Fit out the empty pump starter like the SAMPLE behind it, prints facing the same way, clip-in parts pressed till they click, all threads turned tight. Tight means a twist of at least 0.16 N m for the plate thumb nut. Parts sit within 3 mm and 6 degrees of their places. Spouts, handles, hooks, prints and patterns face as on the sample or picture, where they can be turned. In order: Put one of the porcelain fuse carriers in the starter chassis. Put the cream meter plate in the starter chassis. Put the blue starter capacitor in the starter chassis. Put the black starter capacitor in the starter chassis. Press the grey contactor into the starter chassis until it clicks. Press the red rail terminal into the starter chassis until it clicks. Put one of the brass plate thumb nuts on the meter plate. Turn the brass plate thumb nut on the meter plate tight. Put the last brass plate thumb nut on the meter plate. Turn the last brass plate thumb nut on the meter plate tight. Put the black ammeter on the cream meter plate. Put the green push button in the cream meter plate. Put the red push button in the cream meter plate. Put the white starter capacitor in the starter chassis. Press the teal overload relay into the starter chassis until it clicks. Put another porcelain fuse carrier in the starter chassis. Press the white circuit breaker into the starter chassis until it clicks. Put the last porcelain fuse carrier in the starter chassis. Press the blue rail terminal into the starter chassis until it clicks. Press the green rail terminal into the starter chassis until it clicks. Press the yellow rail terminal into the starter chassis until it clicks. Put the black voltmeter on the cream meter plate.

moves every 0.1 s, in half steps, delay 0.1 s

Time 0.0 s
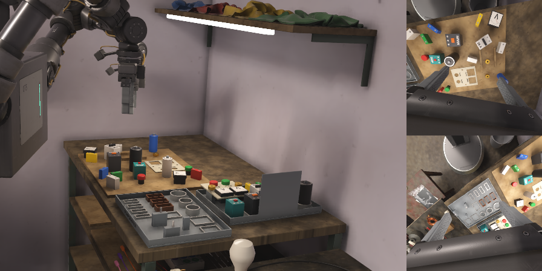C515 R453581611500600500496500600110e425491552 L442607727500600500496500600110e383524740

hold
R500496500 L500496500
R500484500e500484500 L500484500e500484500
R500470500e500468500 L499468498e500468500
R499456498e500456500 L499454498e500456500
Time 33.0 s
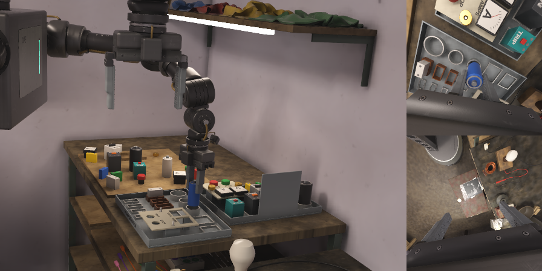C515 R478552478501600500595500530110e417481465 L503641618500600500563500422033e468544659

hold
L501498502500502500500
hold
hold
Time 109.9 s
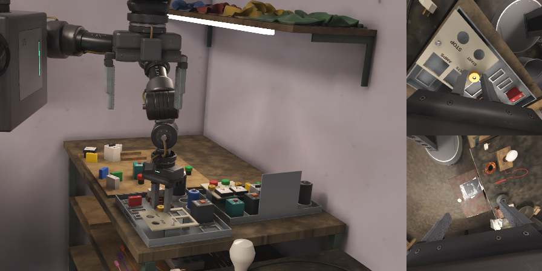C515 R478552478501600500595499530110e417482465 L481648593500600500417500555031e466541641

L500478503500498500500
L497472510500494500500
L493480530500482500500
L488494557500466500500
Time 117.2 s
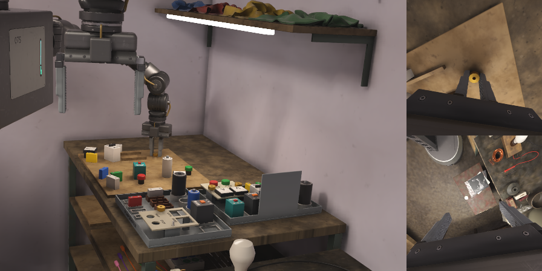C515 R461552463501600500599499517110e399481458 L464657752500600500598500478023e417547743

L501456492500498500500
L502430476500496500500
L507414447500492500500
L511414419501488502500
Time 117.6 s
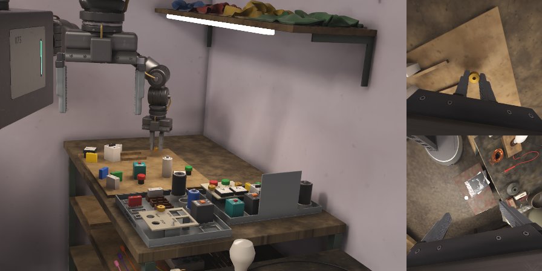C515 R461552463501600500599500516110e399481458 L464649750501600500598499479023e413544745

L515436394501486502500
L518464378498484501500
L519486370498482501500
L520496367498480501500e568492474
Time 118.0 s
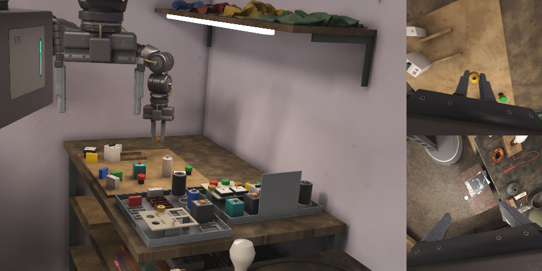C515 R461552463501600500599499516110e399481458 L467636730501600501599499489023e414541745

L520500367498482501500e576490465
L518500368498482501500e584494459
L517500370500482500500e587500452
L518498368500480500500e591500441
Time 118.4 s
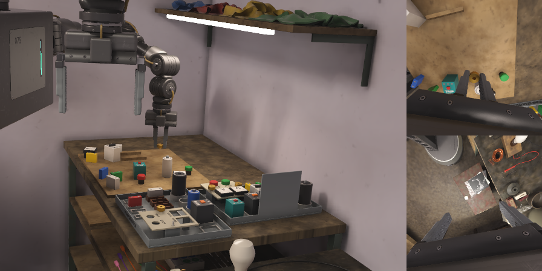C515 R461552463501600500599500517110e399481458 L471635704500600500600500502023e429540738

L519500370498480501500e593498430
L519500370498480501500
L518500371499482498500
L518498371499482498500
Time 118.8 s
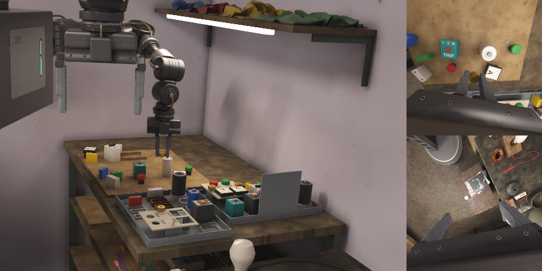C515 R461551463501600500599499516110e399481458 L475635677500600500599500515023e448540724

L518498368500482500500
L519500370498480501500e574506389
L519500370498480501500e564504386
L518500368499482498500e558492378
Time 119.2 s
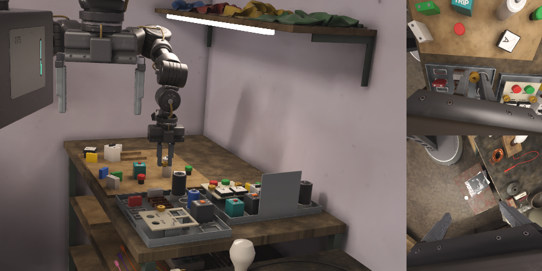C515 R461552463501600500599499517110e399481458 L479635651500600500596500528023e464542703

L518502368499482498500e550490374
L518504368500482500500e541498369
L518508371500482500500e529512373
L518514371500482500500e518516374
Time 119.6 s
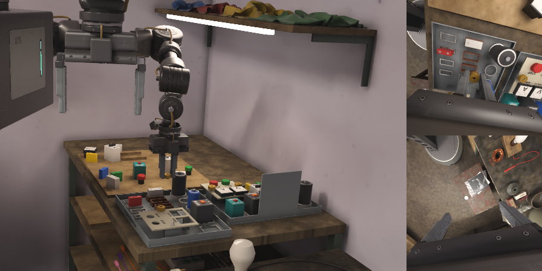C515 R461552463501600500599499517110e399481458 L483636624500600500591500541023e474541678

L519518370499480498500
L519520373499482498500
L518522371499482498500
L519520376499482498500
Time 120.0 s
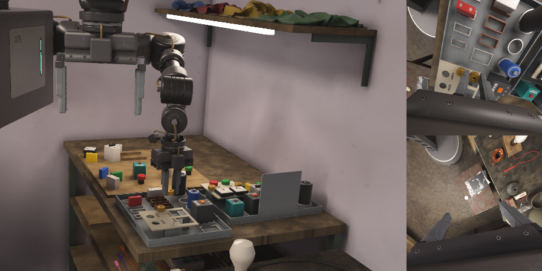C515 R461552463501600500599500516110e399481458 L487639598500600500585500552023e476545651

L516514392499484498500
L513510415499488498500
L509506446499492498500
L505502474
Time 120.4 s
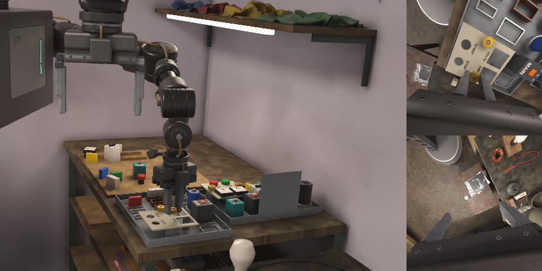C515 R461552462501600500599499516110e399481458 L490643575500600500579500562023e472550628

L502500493
L500500500500500500500
hold
hold
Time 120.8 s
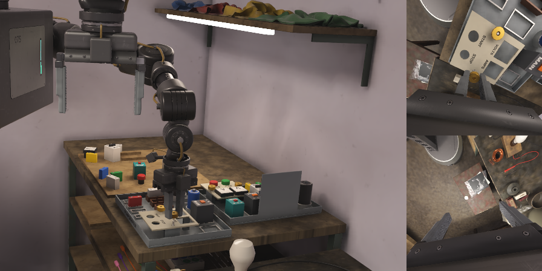C515 R461552463501600500599499517110e399481458 L490643571500600500578500563023e470551624

hold
L501504502
L500508503
L500510503
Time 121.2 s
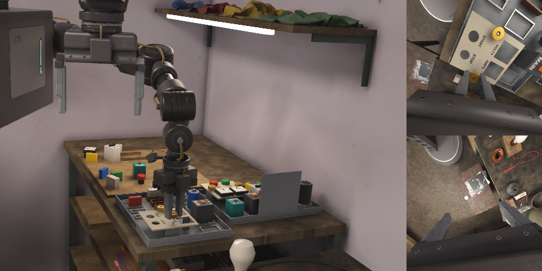C515 R461552462501600500599499516110e399481458 L490643571500600500578500563023e470551623

L501508502
L500508500
L500508500
L498512501
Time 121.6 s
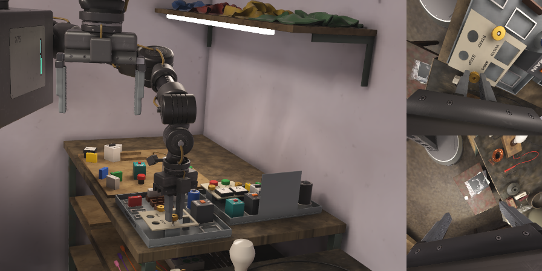C515 R461552463501600500599499516110e399481458 L491645571500600500578500563023e470552623

L498512501e501500494
hold
L500502500
hold
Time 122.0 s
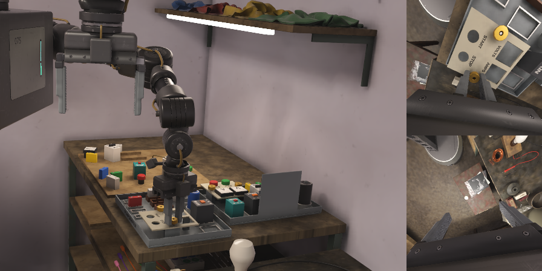C515 R461552463501600500599499517110e399481458 L490647571500600500578500563023e470553623

hold
hold
L500500500500546500500
L500500500500592500500
L500500500500614500500
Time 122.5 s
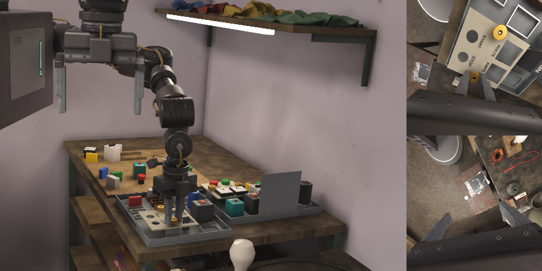C515 R461552463501600500599499517110e399481458 L490647571500600500584500554023e470552623

L500500500500616500500
L500500500500616500500
L498500501500616500500e500488493
L498500501500618500500e501494494
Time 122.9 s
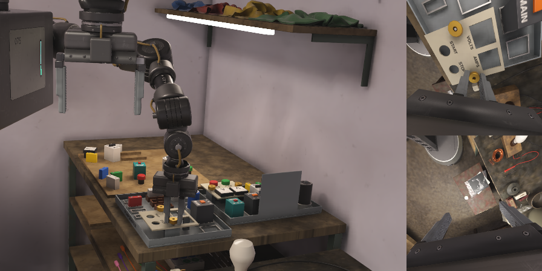C515 R461552463501600500599499517110e399481458 L491647571500600500597500476023e470547621

L498500501500618500500e500498500
L498500501500616500500e500502500
L498500501500616500500e501508502
L498500501500618500500e500504500
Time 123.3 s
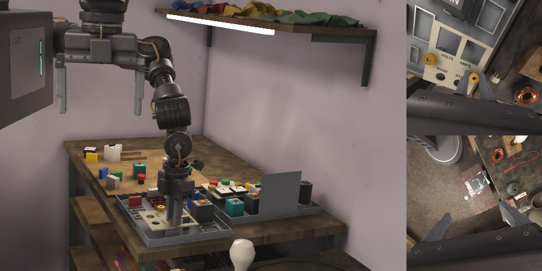C515 R461552462501600500599500517110e399481458 L491647571500600500549500413023e470546620

L498500501500614500500
L498500501500588500500e500498497
L497500502500560500500
L497500502500542500500e502506503
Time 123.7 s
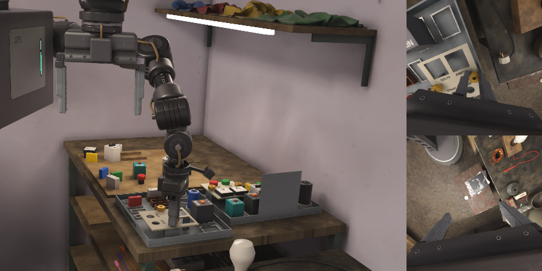C515 R461552463501600500599499516110e399481458 L491647571500600500476500403023e469546620

L497500502500540500500
L497500502500538500500e501508504
L498500504500544500500
L498500504500568500500e502504503
